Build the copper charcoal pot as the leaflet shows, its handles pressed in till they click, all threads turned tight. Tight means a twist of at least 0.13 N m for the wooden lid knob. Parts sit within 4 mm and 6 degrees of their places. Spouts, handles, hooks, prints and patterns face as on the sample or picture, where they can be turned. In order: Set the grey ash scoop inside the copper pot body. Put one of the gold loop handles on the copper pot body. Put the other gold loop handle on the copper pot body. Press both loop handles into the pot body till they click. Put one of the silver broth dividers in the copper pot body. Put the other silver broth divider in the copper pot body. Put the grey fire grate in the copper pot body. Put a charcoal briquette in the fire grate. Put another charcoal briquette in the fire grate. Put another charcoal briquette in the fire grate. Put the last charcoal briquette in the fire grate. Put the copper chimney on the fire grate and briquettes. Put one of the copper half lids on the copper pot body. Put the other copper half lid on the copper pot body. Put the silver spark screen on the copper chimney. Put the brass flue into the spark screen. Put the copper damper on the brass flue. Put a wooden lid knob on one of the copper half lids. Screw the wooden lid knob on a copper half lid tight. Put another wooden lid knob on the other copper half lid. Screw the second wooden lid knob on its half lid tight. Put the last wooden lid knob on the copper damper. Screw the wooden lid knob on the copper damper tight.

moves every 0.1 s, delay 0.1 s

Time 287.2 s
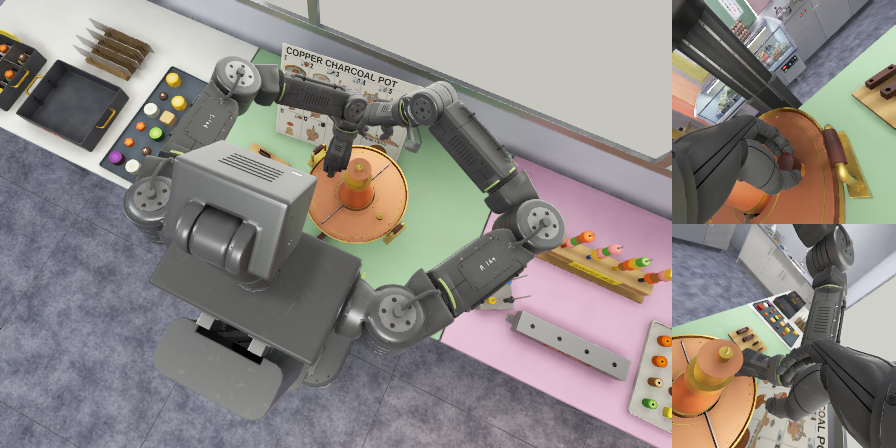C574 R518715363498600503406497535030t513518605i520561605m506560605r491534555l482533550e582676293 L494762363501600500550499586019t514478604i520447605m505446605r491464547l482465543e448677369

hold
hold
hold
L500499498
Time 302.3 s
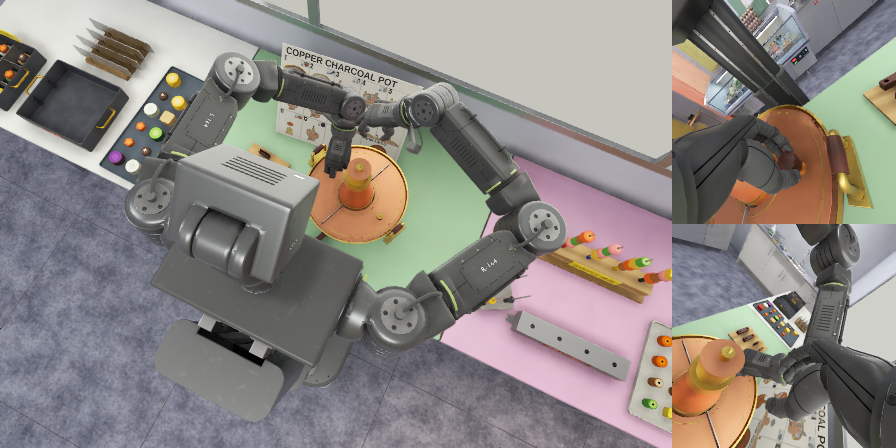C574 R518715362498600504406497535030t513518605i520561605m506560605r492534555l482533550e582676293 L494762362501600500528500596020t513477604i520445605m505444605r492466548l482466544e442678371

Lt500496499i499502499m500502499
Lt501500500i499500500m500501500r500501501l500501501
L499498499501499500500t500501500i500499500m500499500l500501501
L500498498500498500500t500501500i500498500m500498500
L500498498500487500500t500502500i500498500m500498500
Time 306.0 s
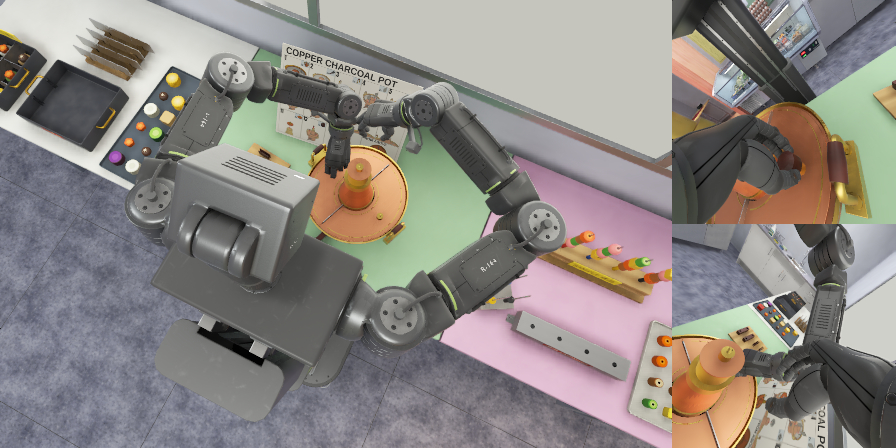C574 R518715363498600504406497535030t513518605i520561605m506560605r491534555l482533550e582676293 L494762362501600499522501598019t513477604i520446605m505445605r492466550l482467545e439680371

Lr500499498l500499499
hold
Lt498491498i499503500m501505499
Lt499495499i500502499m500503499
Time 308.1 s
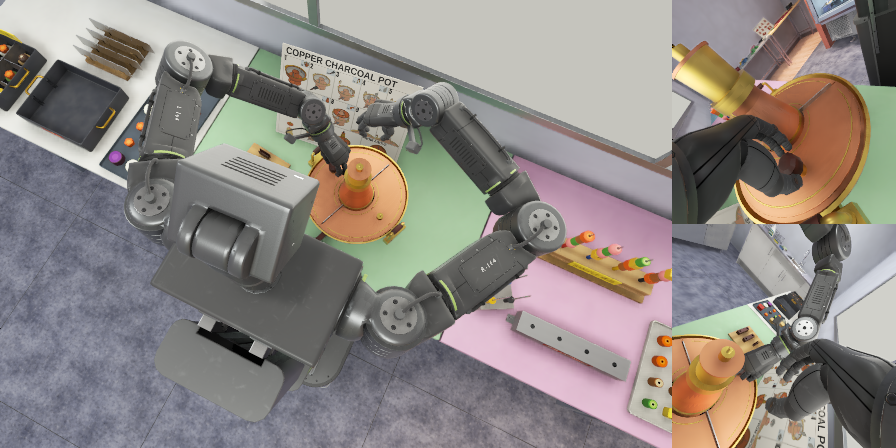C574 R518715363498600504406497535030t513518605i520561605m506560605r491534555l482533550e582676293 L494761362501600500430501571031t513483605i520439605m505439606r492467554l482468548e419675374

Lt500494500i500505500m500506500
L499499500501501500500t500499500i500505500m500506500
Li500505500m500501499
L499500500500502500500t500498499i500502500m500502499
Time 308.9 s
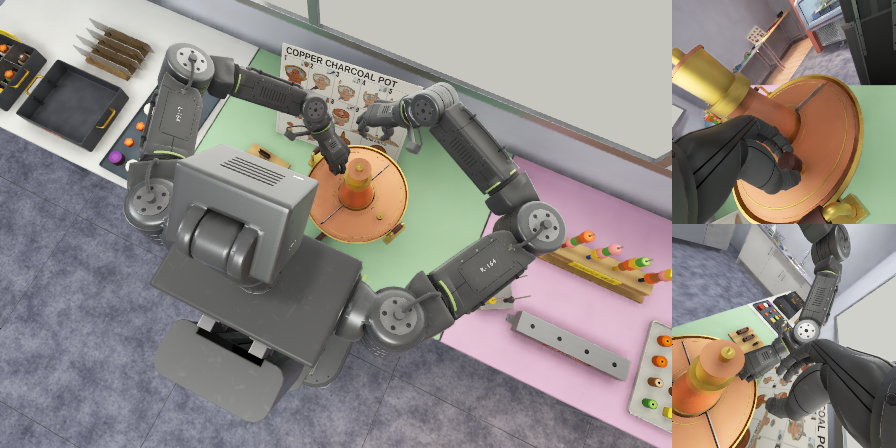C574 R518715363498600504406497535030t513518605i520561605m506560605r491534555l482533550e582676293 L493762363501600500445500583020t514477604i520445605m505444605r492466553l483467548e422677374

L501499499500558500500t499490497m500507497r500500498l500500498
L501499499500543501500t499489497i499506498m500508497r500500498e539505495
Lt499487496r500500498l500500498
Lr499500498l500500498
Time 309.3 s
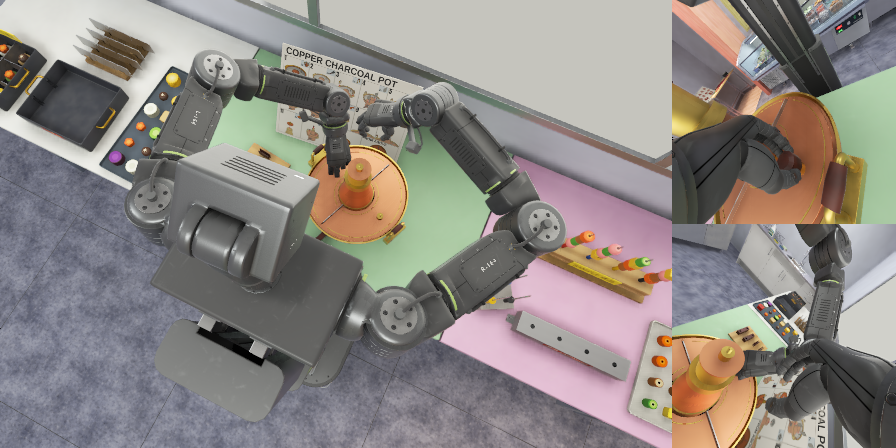C574 R518715363498600504406497535030t513518605i520561605m506560605r491534555l482533550e582676293 L494762363501600500492500600019t514477604i520446605m506445605r492466551l482467546e432679372

L499499499500502500500r499500498
Lt498487497r500500498l500499498
Lt498491498i500503499m499506498r500499498
Lt498491498
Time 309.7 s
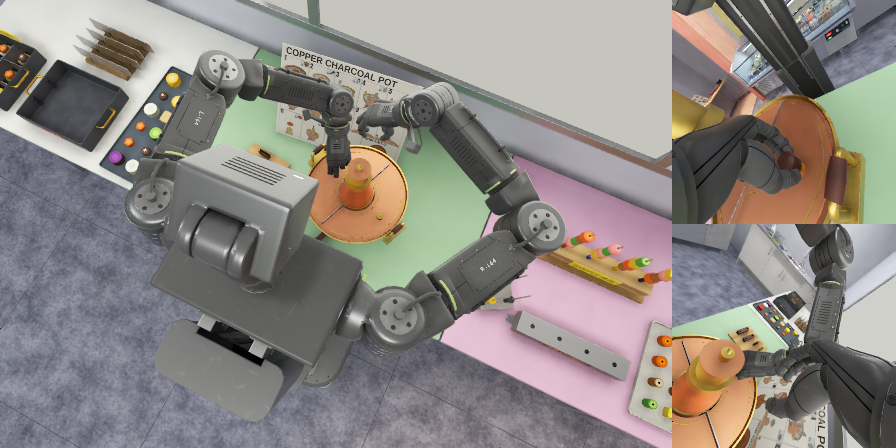C574 R518715363498600504406497535030t513518605i520561605m506560605r491534555l482533550e582676293 L494762363501600500496500600019t514477604i520446605m505445605r492466549l482466544e434679372

Lr500499499l500499499
Lr500499499e497509498
Le493515497
hold
hold
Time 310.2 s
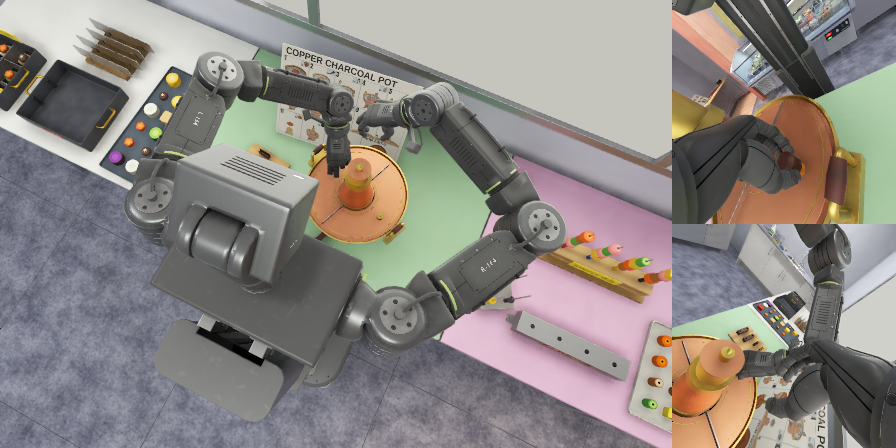C574 R518715363498600504406497535030t513518605i520561605m506560605r491534555l482533550e582676293 L494762363500600500496500600019t513477604i520446605m505445605r492465547l482465543e433681372

L499499498
hold
hold
Lt498491498m501505499r500499499
Lt499496499i500501500m500502499
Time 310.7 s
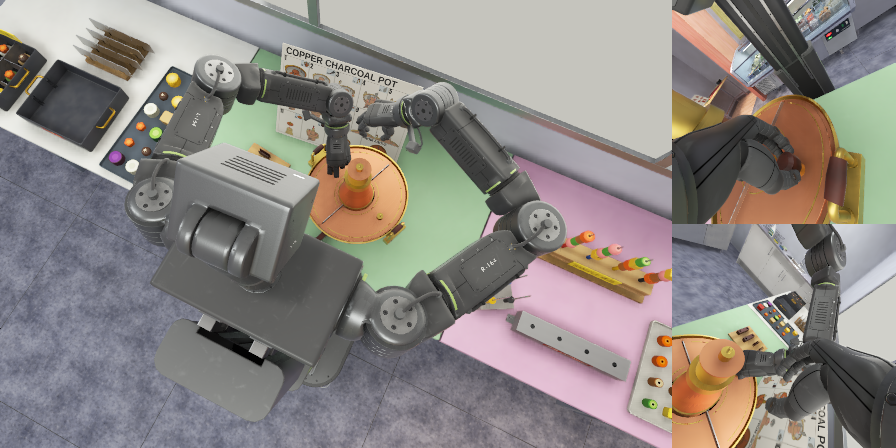C574 R518715363498600504406497535030t513518605i520561605m506560605r491534555l482533550e582676293 L494762363500600500496500600019t513478604i520447605m505445605r492465547l482465543e432683372

L500498499500499500500t501500500i500499500m499500500r500501500
Lt500501500m499499500r500501501
L501498499500495500500t500501500i500498500m500498500
L501498499500476500500t500502500i500497500m500498500
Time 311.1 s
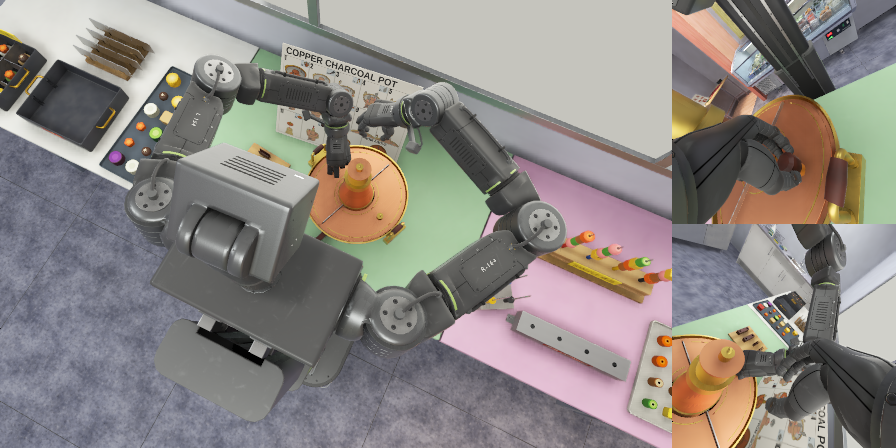C574 R518715363498600504406497535030t513518605i520561605m506560605r491534555l482533550e582676293 L494762362500600500495500600022t513479605i520446605m504444606r492465547l482465543e432682372

L501499499500455500500t500503500i500496500m500497500
L499499499500439500500t500504500m500496500e454492504
L498499499500433500500t500502500i500497500l500500501
L498499499500436499500r500500502l500501503
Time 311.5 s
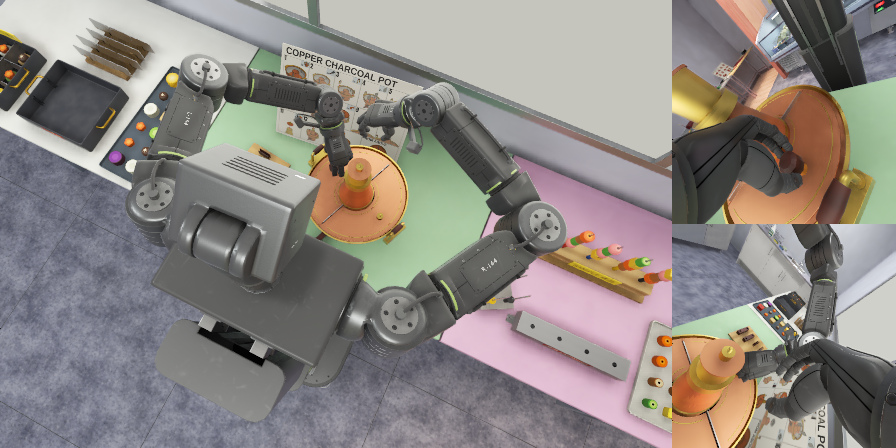C574 R518715363498600504406497535030t513518605i520561605m506560605r491534555l482533550e582676293 L494761363500600501458499591029t513482605i521442605m504441606r492465548l482465543e423682372

L499499499500441499500m501499500r500501505l500501502e482471504
L500499498499451498500l501502504
L500498498499468498500t500499500i499499501l500500503
L500498497r500500502
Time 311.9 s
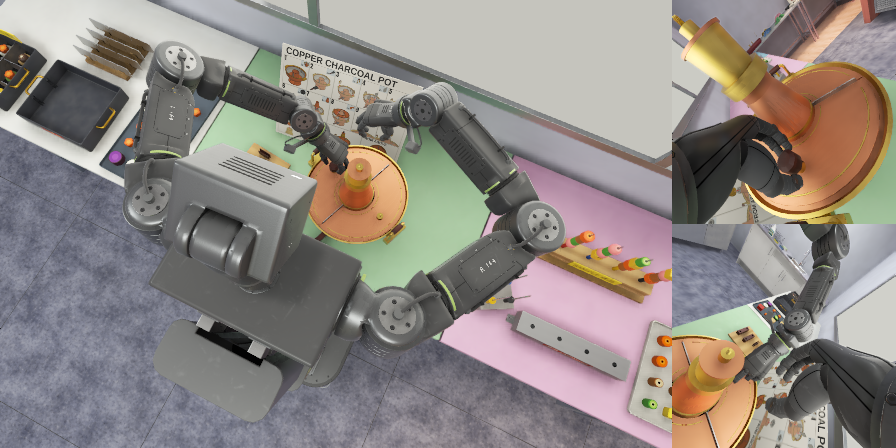C574 R518715363498600504406497535030t513518605i520561605m506560605r491534555l482533550e582676293 L494762363499600501410499543032t513483605i521440605m505439606r492466552l482466546e415673374

Li500499500l500500501
Lr500500502l500500501
L499499498r500500502l501501502
Lt500498500i500501500m500502500
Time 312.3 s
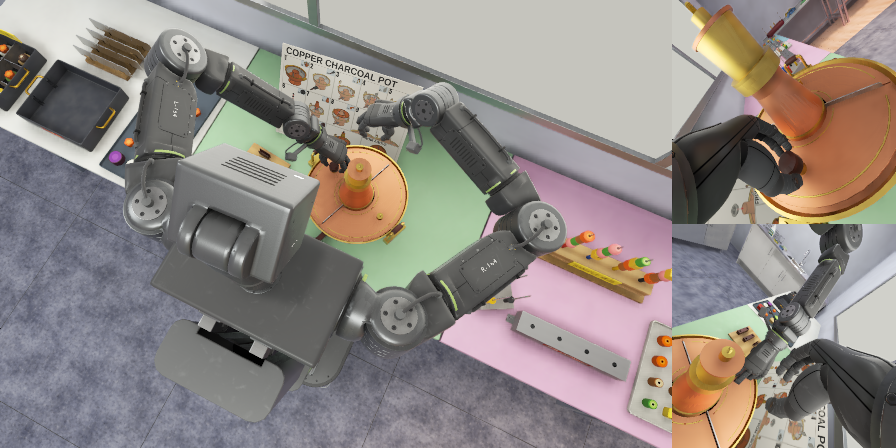C574 R518715363498600504406497535030t513518605i520561605m506560605r491534555l482533550e582676293 L494761363501600500405501531031t513482605i520439605m505438606r492466554l482466549e418667374

Lt500494500i500505500m500506500
L500499498500501500500
Lt500495500i500505500m500506500
L499499498500501500500t499500500i500505500m500506500e494509499
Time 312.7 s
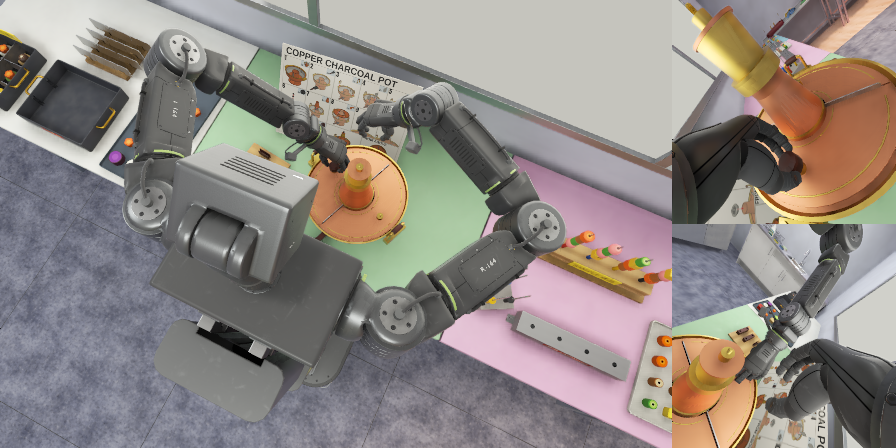C574 R518715363498600504406497535030t513518605i520561605m506560605r491534555l482533550e582676293 L494761363501600500405500531023t513479605i520443605m505443606r492466555l482467550e417668374

L499500498500501500500i500505500m500501499e491513498
L499501499500502500500t500493498i499502499m500503498e490515498
L499501499501514500500t501484495i499503498m500505497r500500498l500500498e486530495
L499501499501530500500t502478493i498506498m500509497
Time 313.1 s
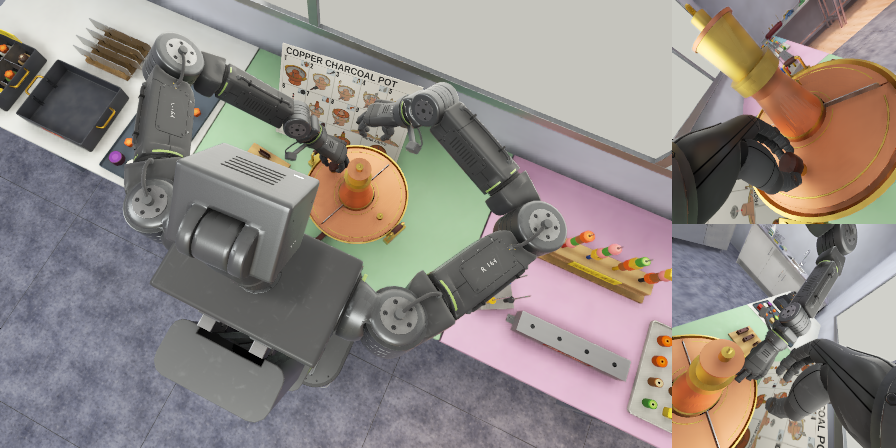C574 R518715363498600504406497535030t513518605i520561605m506560605r491534555l482533550e582676293 L494761363500600500405500532022t513480605i520446606m505445605r492466555l482467550e415670374

L499500499500541500500t502481494i499508498r500500497
L499499498499534499500l501500498
Lt501483495r500500498
Lr500500498l501500498
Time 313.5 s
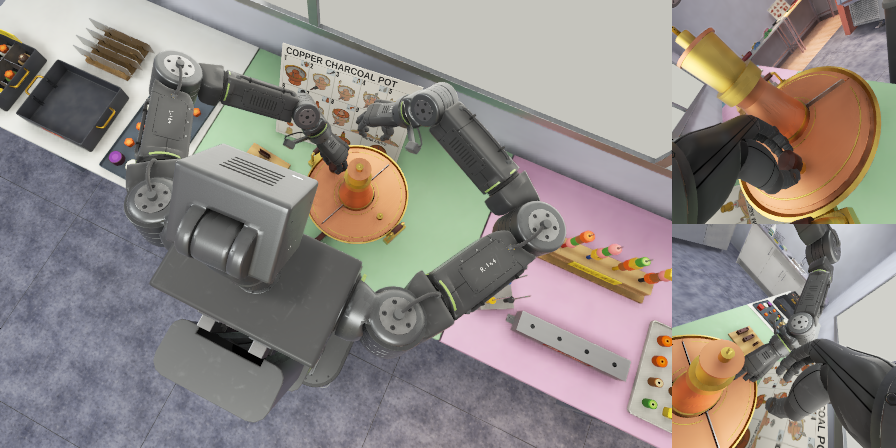C574 R518715363498600504406497535030t513518605i520561605m506560605r491534555l482533550e582676293 L494762363501600500424501565019t514477604i520445605m506445605r492466552l483467547e414682372

hold
Lr500500498l500500498
hold
L500499499501514501500r499500498l500500498
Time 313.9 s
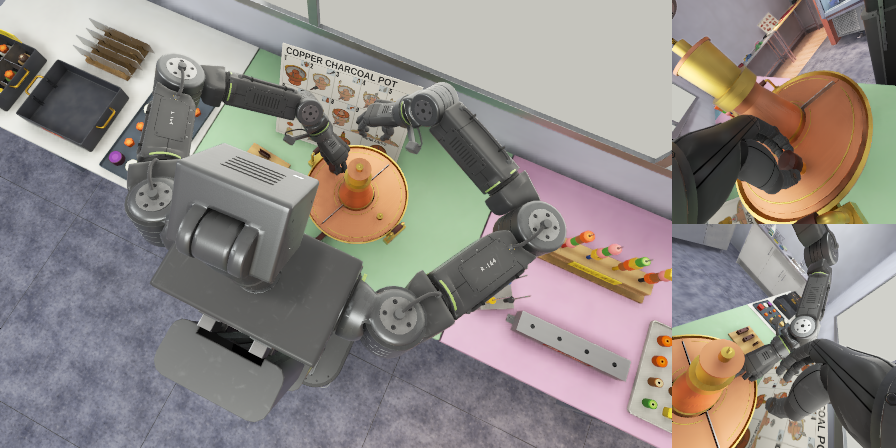C574 R518715363498600504406497535030t513518605i520561605m506560605r491534555l482533550e582676293 L494762362501600500427501568019t513477604i520445605m506445605r492466550l483467546e414682372

L500499499501536501500
L500499499500542500500
L500499499500532500500r500499499l500499499
hold
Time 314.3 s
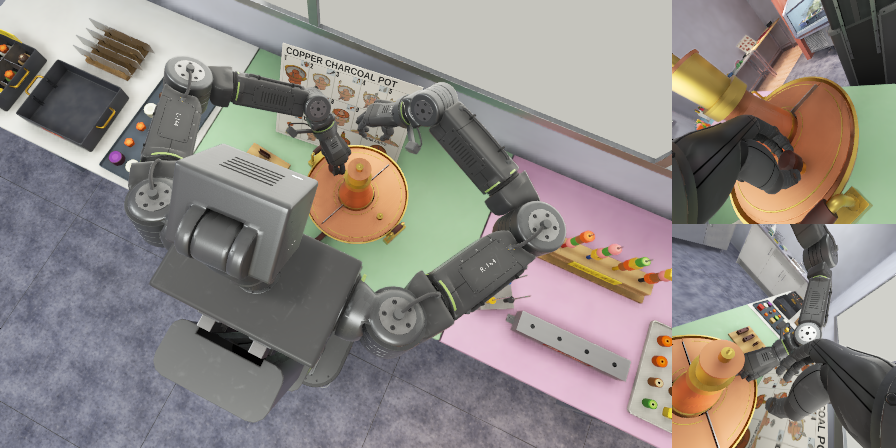C574 R518715362498600504406497535030t513518605i520561605m506560605r491534555l482533550e582676293 L494762362500600500448500586019t514477604i520445605m506445605r491466549l482467544e419684372

hold
hold
Lr500499499l500499500
L499499499500505500500
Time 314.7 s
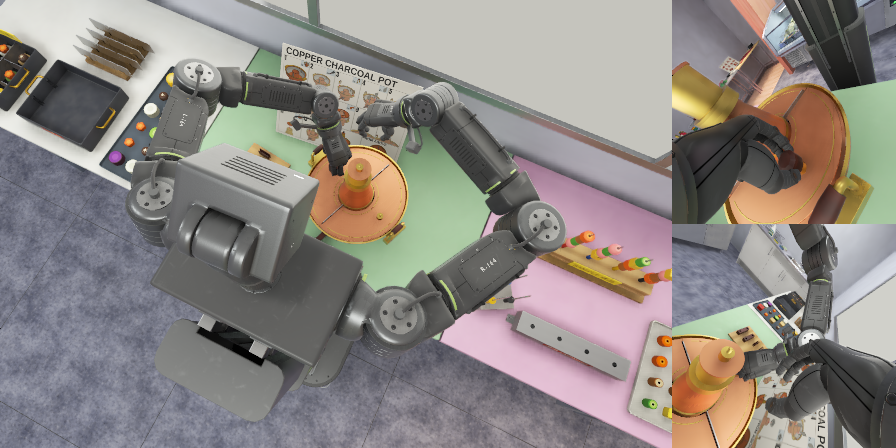C574 R518715363498600504406497535030t513518605i520561605m506560605r491534555l482533550e582676293 L494762362500600500460500592019t514477604i520445605m506445605r492465548l482466543e422685372

L500499499500525500500e522500498
L500499499500541500500e540496498
L500499499500538500500
hold
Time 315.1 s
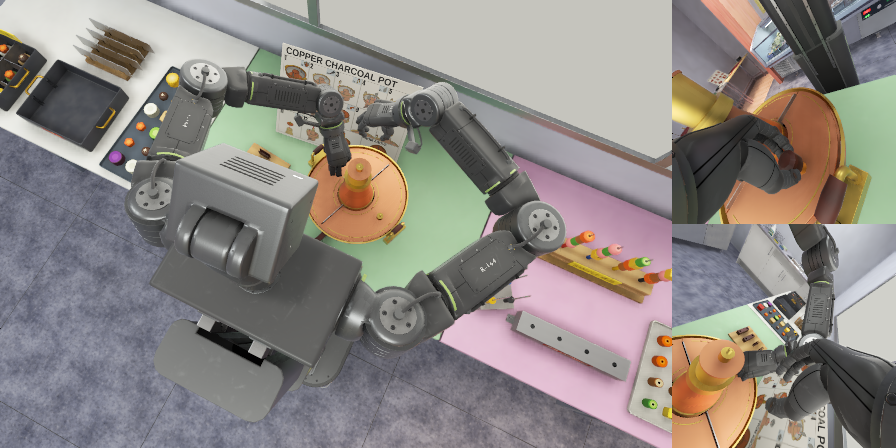C574 R518715363498600504406497535030t513518605i520561605m506560605r491534555l482533550e582676293 L494762362501600500480500598019t514477604i520445605m506445605r492465547l482465543e427685371

L500499499501509500500
hold
hold
L499499499500500500500t500483495r500499500
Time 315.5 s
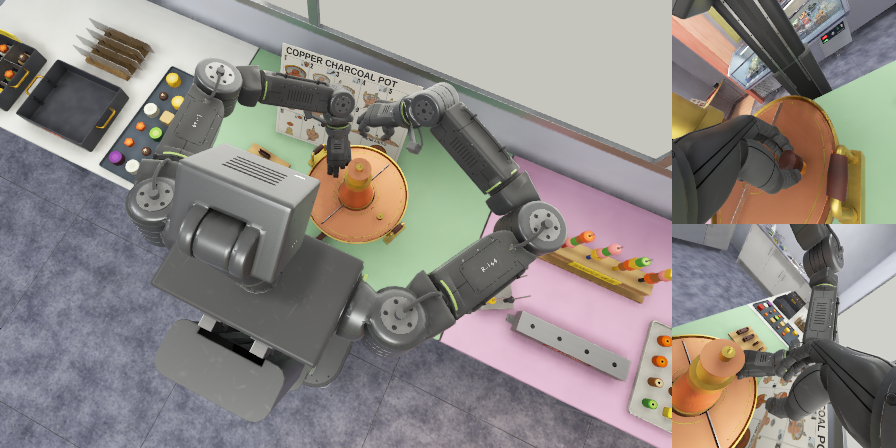C574 R518715363498600504406497535030t513518605i520561605m506560605r491534555l482533550e582676293 L494762362501600500499500600019t514477604i520445605m506445605r492465547l482465543e432684371

Lt500492498i499504499m500504499
L499498499500499500500t500501500i500499500m500500501r500501500
L499498498500498500500m500499500r500501500
L499498498500494500500t500501500i500498500m500498500
L499499498500476500500t500501500i500498500m500498499
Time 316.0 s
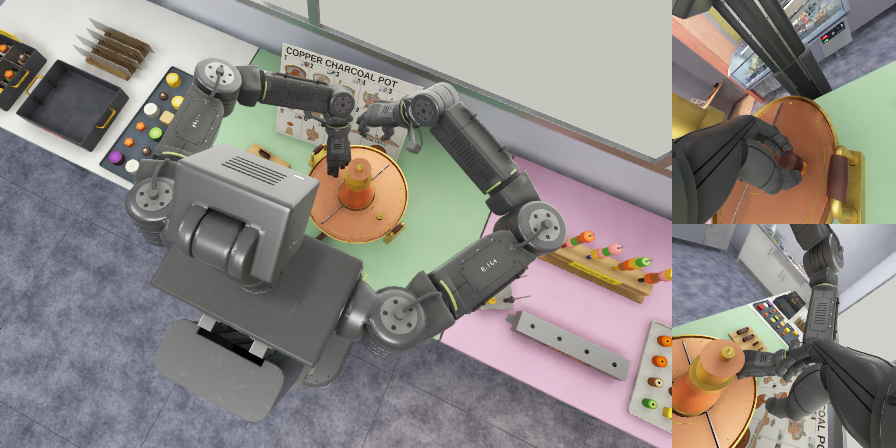C574 R518715363498600504406497535030t513518605i520561605m506560605r491534555l482533550e582676293 L494761362501600500498500600023t514479605i520443605m506444606r492465547l482465543e432684371

L499499498500456500500t500502500i500497500m500497500e464498503
L498499499500439500500t500504500i500496500m500495500r500501502l500501503
L498499499500433500500t499504500m500496500r500501505e451489502
L498499499500435499500t499502500
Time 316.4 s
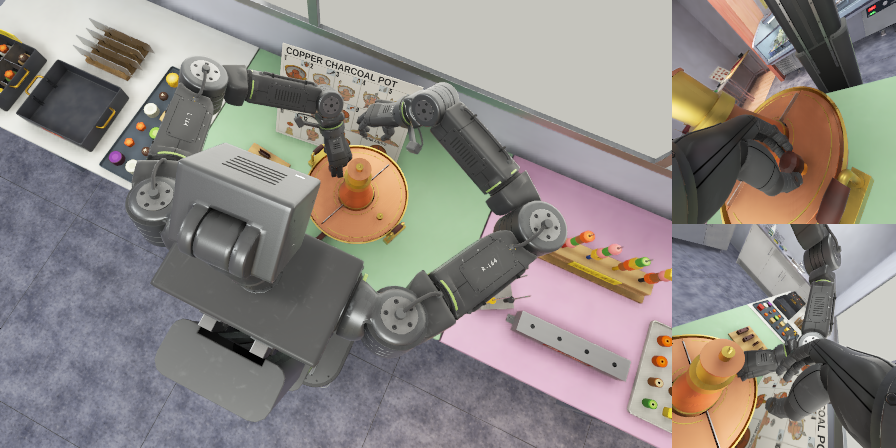C574 R518715363498600504406497535030t513518605i520561605m506560605r491534555l482533550e582676293 L494761362500600501452499588030t514482605i520440605m506440606r492466549l482466545e419683372

L500499499500439499500t499500500l501502503e476472504
L501498498499451498500r500500502
L501498498499469498500l501501502
Lr500500502
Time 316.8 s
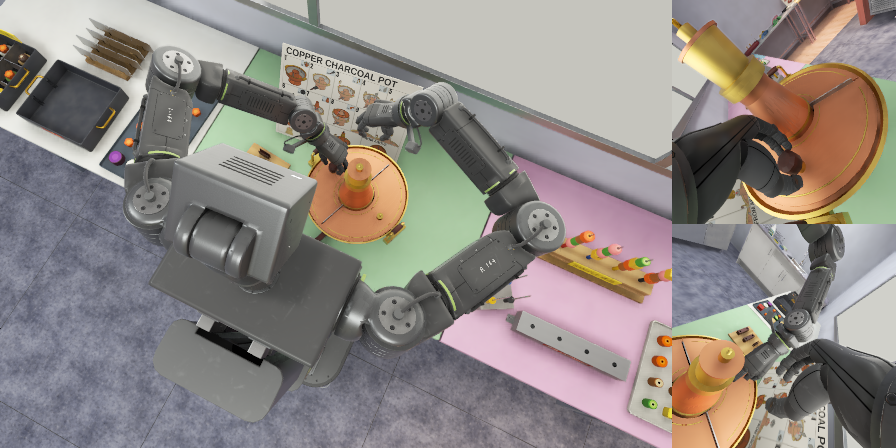C574 R518715363498600504406497535030t513518605i520561605m506560605r492534555l482533550e582676293 L493762363499600501411499545032t513483605i520438605m506438606r492466553l482468548e413676373

Ll500500501
L499499498r500500502l500500501
hold
hold
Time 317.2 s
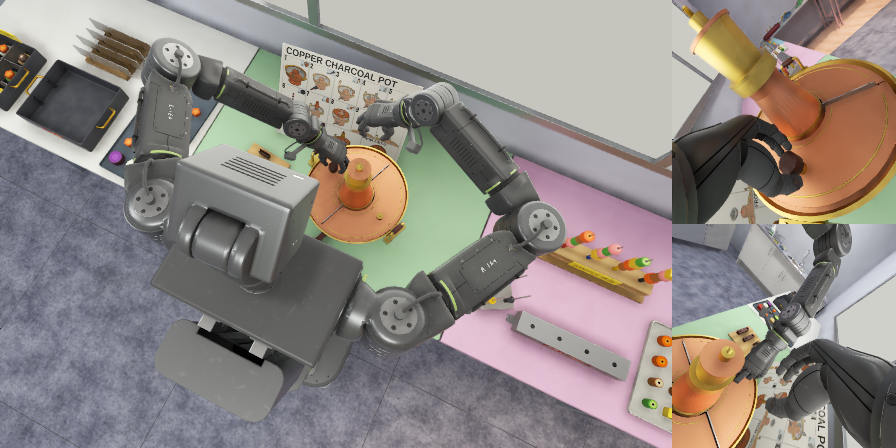C574 R518715363498600504406497535030t513518605i520561605m506560605r491534555l482533550e582676293 L494761362500600500406500534032t513483605i520438605m506438606r492466555l482468549e413673374

Lt500497500i499503500m499503500l500499501
L500499498500501500500t500494500i499505500m499506500
Li500505500
L499499499500502500500t500495500i500505500m500506500
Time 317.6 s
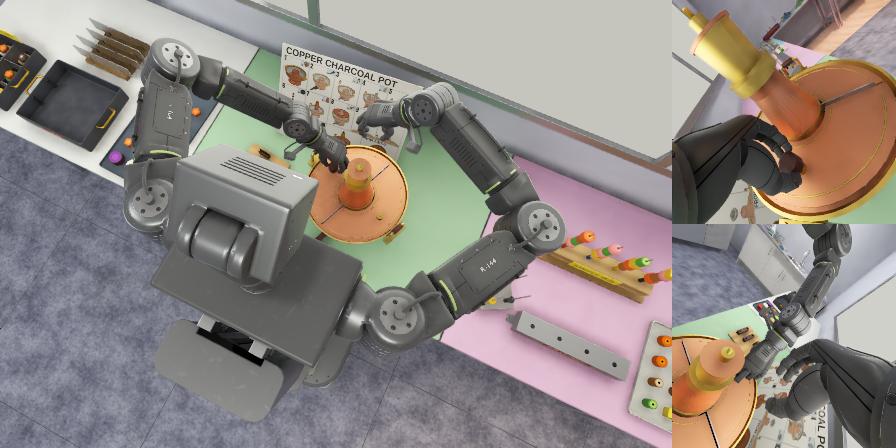C574 R518715363498600504406497535030t513518605i520561605m506560605r491534555l482533550e582676293 L494761362500600500406500535024t513480605i520443605m505443606r492466556l482467550e413673374

L499500499t500500499i500505500m500506500
L499501499500505500500t500498499i500502500m500502499
L499502499500520501500t500491498i500503499m500504498r500500499l500500499
L499501499500539500500t501483496i499505498m500505497r500500497l500500498
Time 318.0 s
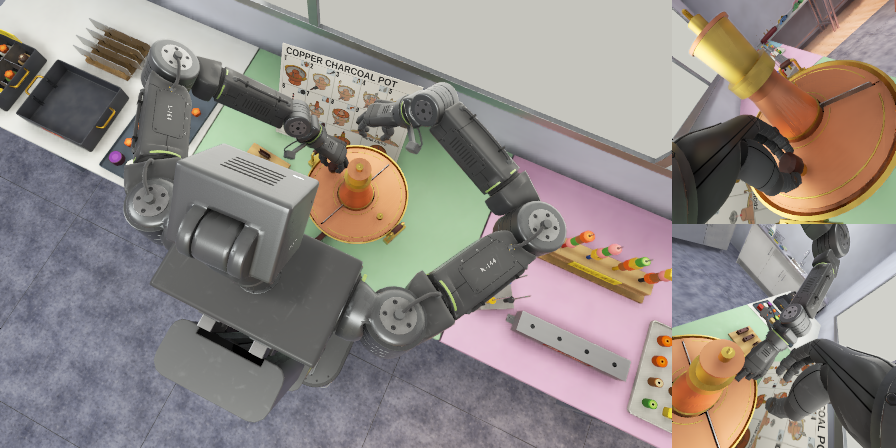C574 R518715362498600504406497535030t513518605i520561605m506560605r492534555l482533550e582676293 L493762362500600501409500541021t513479604i520445606m505445606r492466555l482467550e412675373

L499499499500540499500t502479494i499507497m500508496
L500498498499528498500t501482494i499508497l501500498
Lm500509497r500500498l501500498
Lt500487496i499507498m500508497r500500498
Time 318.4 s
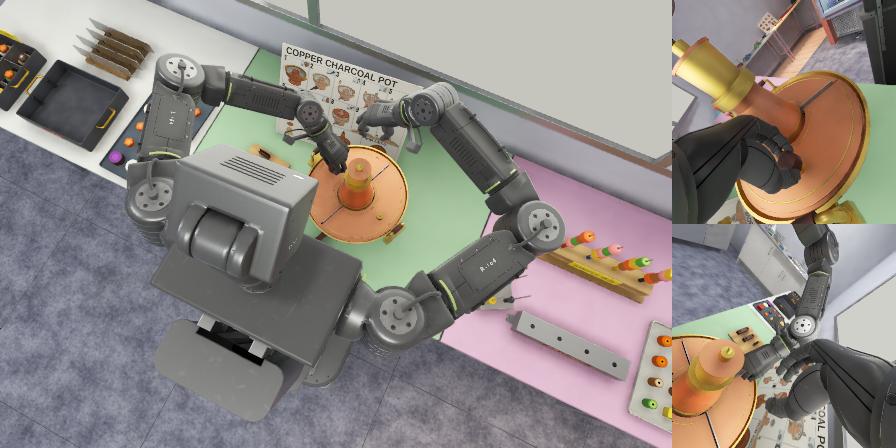C574 R518715363498600504406497535030t513518605i520561605m506560605r491534555l482533550e582676293 L493762362501600500428501569019t514476604i520445605m505445605r492466553l483467548e414682372

Lt499489497i499506499m500507498r500500498l500500498
Lr500500498l500500498
L500499499500506501500r500500498
L500500500501527501500t500488497r500500498l500500498
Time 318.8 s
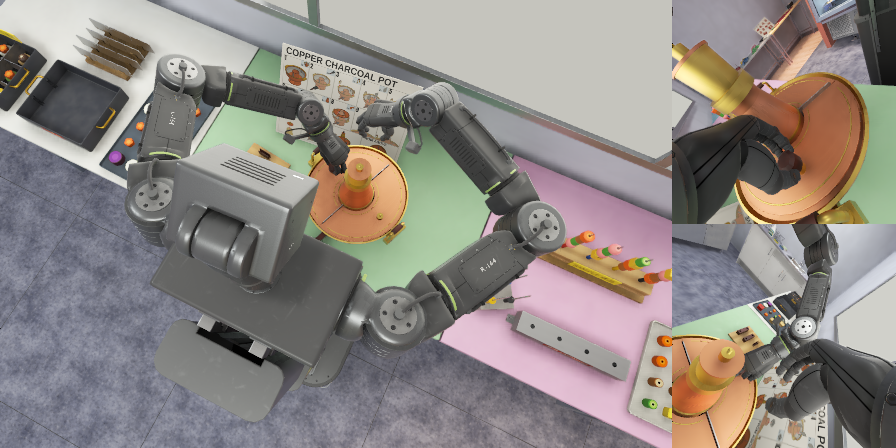C574 R518715362498600504406497535030t513518605i520561605m506560605r491534555l482533550e582676293 L493762362501600500429501571019t513477604i520445605m505445606r492466550l483467545e414682372

L500499500501542500500
L500499499500537500500t500487497r499499498l500499499
Lt500485496i499507498m500508497l500499499
L499499498500508500500t499483495m500509497
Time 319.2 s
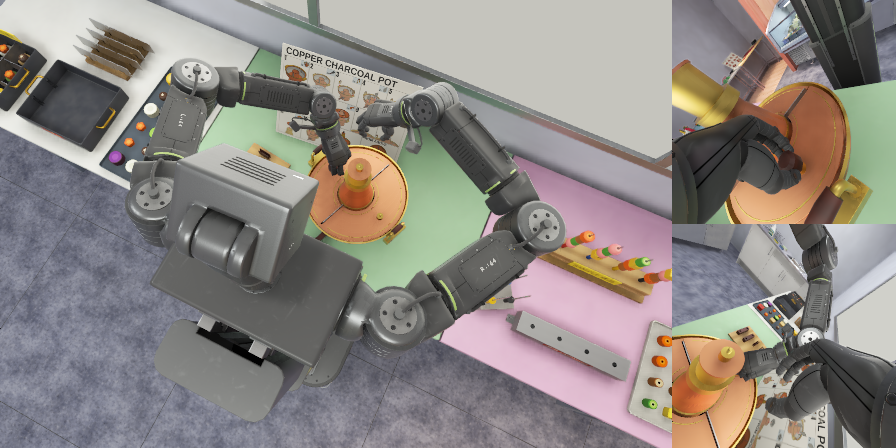C574 R518715363498600504406497535030t513518605i520561605m506560605r491534555l482533550e582676293 L494762362501600500461500592019t514477604i520445605m505446605r492466548l482466544e422685372

Lt499482494i498508497m500509496r500499499l500499499
hold
Lr500499499
Lr500499500
L500499499500516500500e518498500
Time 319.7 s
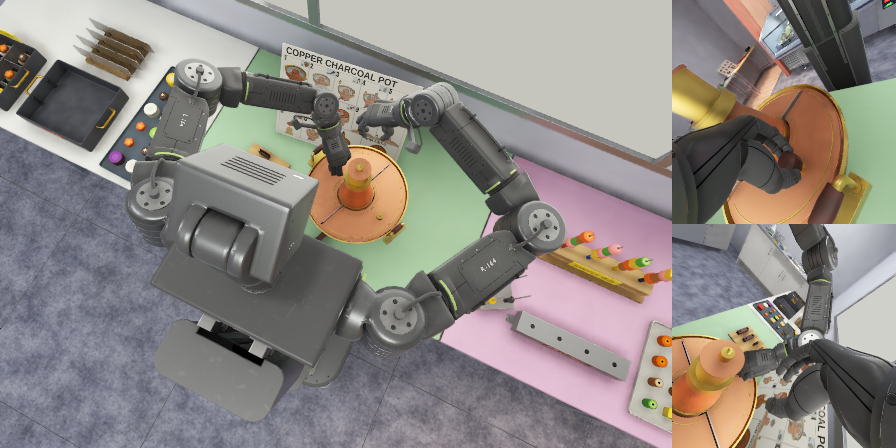C574 R518715363498600504406497535030t513518605i520561605m506560605r491534555l482533550e582676293 L493762362501600500463500593019t514477604i520446605m506446605r492465547l482465543e422685372

L500499499501538500500
L500498499500542500500e542496498
L500498499500530501500t497483495
hold
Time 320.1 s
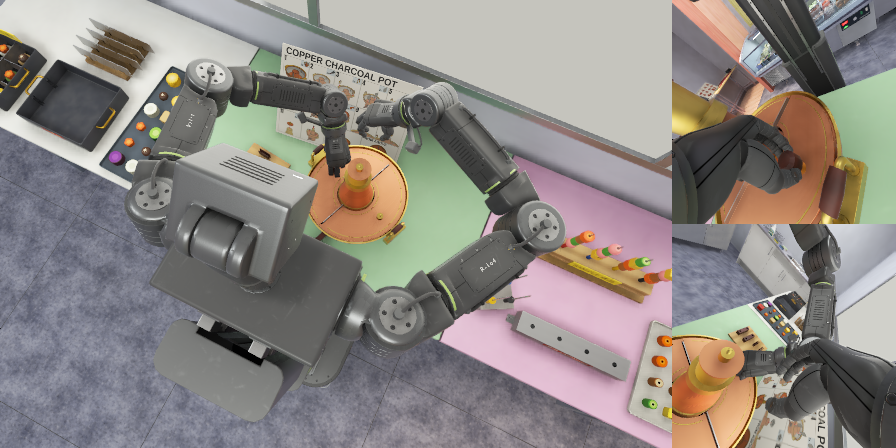C574 R518715363498600504406497535030t513518605i520561605m506560605r491534555l482533550e582676293 L493762362501600500491500600019t516477604i519445605m506446605r492464547l482465543e430685371

hold
L499499498t494483495
hold
Lt496488497i500505499m500505498
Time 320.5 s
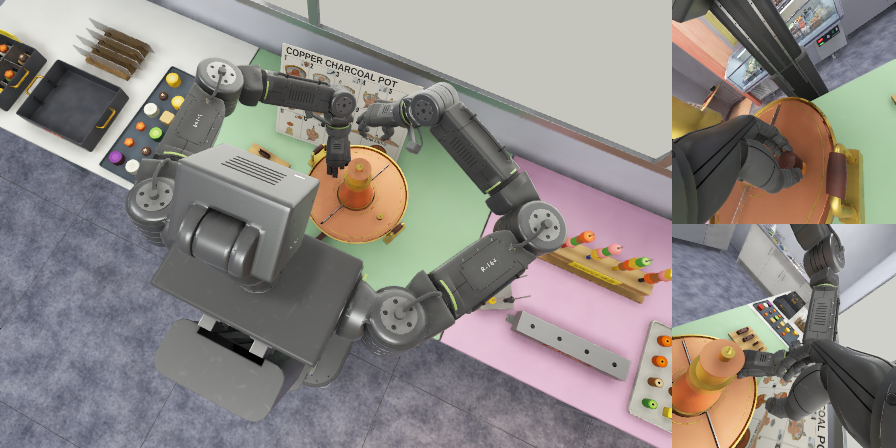C574 R518715363498600504406497535030t513518605i520561605m506560605r491534555l482533550e582676293 L493762363500600500503500600019t516477604i519445605m506446605r492464547l482465543e433684371

Lt499497500i500501500m500501500
L500498498500499499500t500501500i500499500m500499500e503496501
Lt500501500i500498500m500498500e503495501
L499498498500493500500t500501500i500498500m500498500
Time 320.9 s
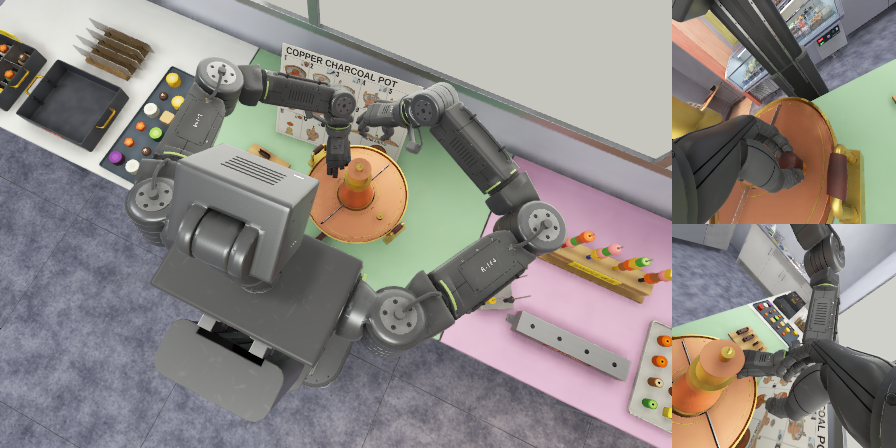C574 R518715363498600504406497535030t513518605i520561605m506560605r491534555l482533550e582676293 L494762362500600500502500600022t517479605i520444605m506445606r492464547l482465543e433683371

L500498499500478500500t499502500i500497500m500498500
L499499499500461500500t499504500i500496500m500496500
L499499499500449500500t499503499i500498500
L498499499500445500500i500499500m500497500r500501501l500501501e457494502
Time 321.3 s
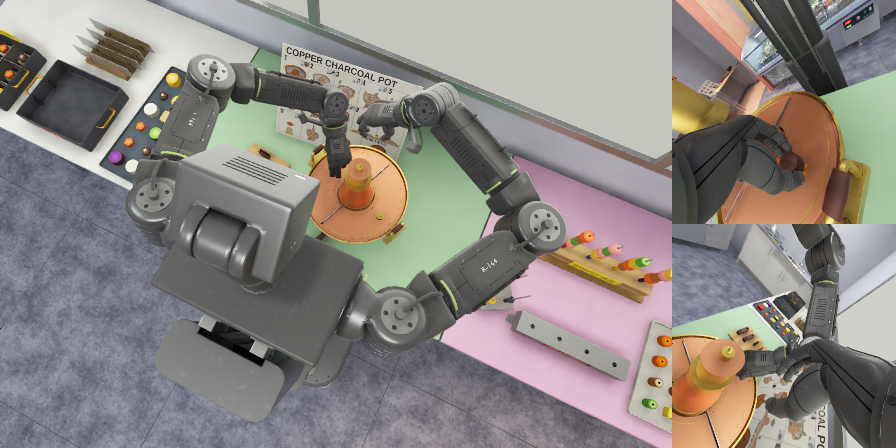C574 R518715363498600504406497535030t513518605i520561605m506560605r491534555l482533550e582676293 L494762362500600501468499595030t516483605i520440605m506441605r492464547l482465543e425682372

L498499499500443499500t498500500i500499500r500501504
L499499499500444499500r500501503l500502504e469482502
L500499499500448499500t498499500r500501506
L501499499500452499500t498500500r500501504e504461506
